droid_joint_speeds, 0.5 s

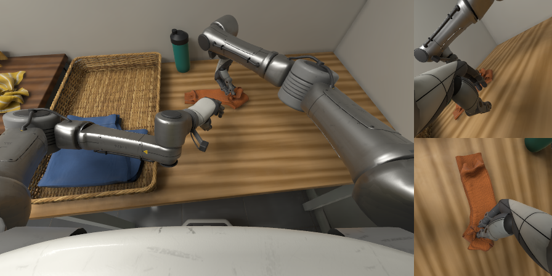R joints 70 17 -59 56 68 -101 6, 679 -104 823, -56 -52 -65, 48 43 -76, 0, tips 17 45 136, 25 60 136, 7 59 136, -12 52 131. L joints 50 41 -85 129 -7 -65 80, 514 -24 850, 31 -22 -93, -76 53 -38, 38, tips 14 -23 134, 25 -77 135, 7 -78 135, -11 -78 132. Torso joints 677. Base. Head 0 58. Camera 125 1 1361, 52 0 -85, 0 -100 0

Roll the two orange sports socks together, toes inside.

[-0.06, 0.11, 0.08, 0.25, -0.03, 0.06, 0.09, 0.58, -0.010, -0.079, 0.009, 0.003, 0.057, 0.005, 0.000, 0.048, 0.003, 0.000, 0.049, 0.000, 0.00, 0.00, 0.00, 0.00, 0.00, 0.00, 0.00, 0.63, 0.000, 0.000, 0.000, 0.000, 0.000, 0.000, 0.000, 0.000, 0.000, 0.000, 0.000, 0.000, 0.000, 0.000, 0.000, 0.000, 0.00, 0.00]
